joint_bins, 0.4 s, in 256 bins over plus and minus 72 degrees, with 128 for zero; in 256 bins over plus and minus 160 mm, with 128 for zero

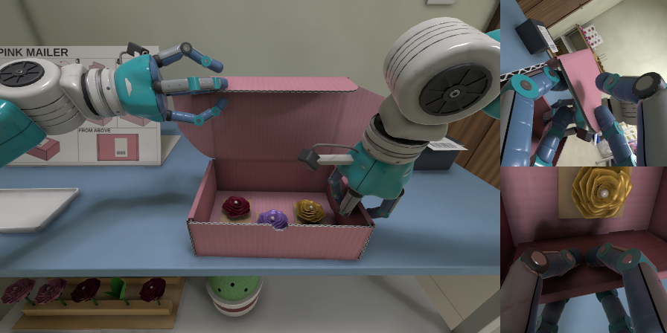R joints 53 43 -65 116 49 -89 124, 419 -161 55, 27 -1 -96, 67 -72 19, 11, tips 0 -11 123, 11 0 122, 0 13 123, -13 0 122. L joints 26 26 -23 100 -75 43 -46, 489 48 226, 28 -96 2, 25 9 96, 32, tips 0 23 123, 23 0 124, 0 -23 123, -22 0 123. Torso joints 453. Base. Head 0 32. Camera 166 0 288, 85 0 -53, 0 -100 0

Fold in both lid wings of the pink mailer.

128 128 128 128 128 128 128 1 128 128 128 128 128 128 128 128 128 128 128 128 141 144 115 135 121 119 191 65 128 128 128 128 128 128 128 128 128 128 128 128 127 128 128 128 128 128
